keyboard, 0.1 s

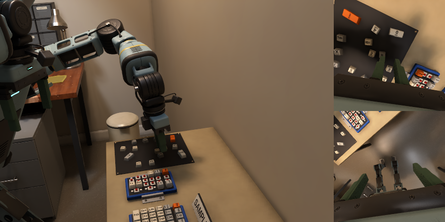R -323 264 634, 0 100 0, -21 0 -98, 110. L -49 495 857, 9 100 2, 35 -1 -94, 22. Base. Camera 546, -3 40 92, 100 6 0

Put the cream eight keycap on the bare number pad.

L> d3 f4 w19 q2
